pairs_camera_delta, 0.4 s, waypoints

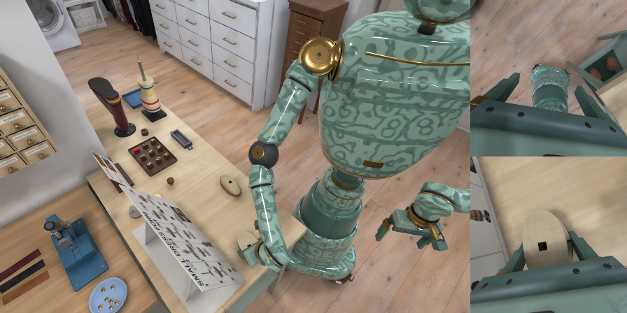R 55 324 929, -28 23 93, 86 -38 35, 78. L 504 257 798, -1 72 69, -98 -15 14, 110. Base. Camera 1722, 0 -68 -74

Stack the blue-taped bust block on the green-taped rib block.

R: position x=-8 y=-31 z=-24 rotation rx=+0.1 ry=+0.1 rz=-0.1 grip=-10 | L: position x=+0 y=+0 z=+0 | base forward=+0 left=+0 turn_left=+0.0
